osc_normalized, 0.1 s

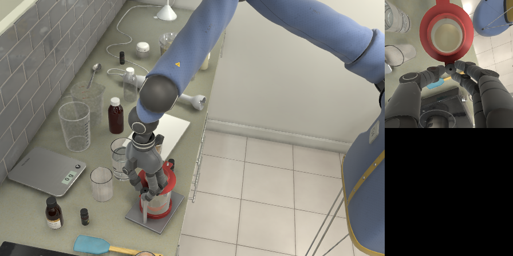R 763 125 1080, -1 1 -100, -90 43 1, 16, tips 0 -19 176, 15 22 178, -15 16 177. Base. Camera 559 892 2022, 8 -75 -66, -98 -18 8

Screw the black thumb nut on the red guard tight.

[0.003, 0.004, 0.000, -0.001, 0.002, 0.307, 0.99, 0.000, 0.000, 0.000, 0.000, 0.000, 0.000, 0.000, 0.000, 0.000, 0.000, 0.000, 0.000]
